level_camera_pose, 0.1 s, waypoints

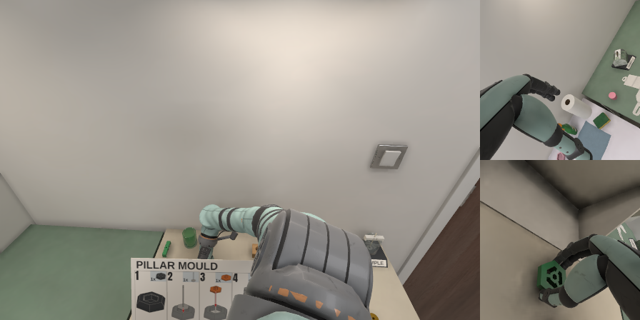R -112 768 447, 0 100 0, -37 0 -93, 37, tips 13 14 105, 20 63 106, 6 63 105. L -472 189 -399, 0 100 0, 92 0 -39, 81, tips 13 10 103, 18 -89 104, 3 -90 105. Base. Head -67 33. Camera 786, 0 55 83, 100 0 0
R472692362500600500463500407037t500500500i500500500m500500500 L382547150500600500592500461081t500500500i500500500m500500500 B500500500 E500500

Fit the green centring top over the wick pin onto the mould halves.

R472680362500600500464500407023t501517497i499491499m500491498 E505500
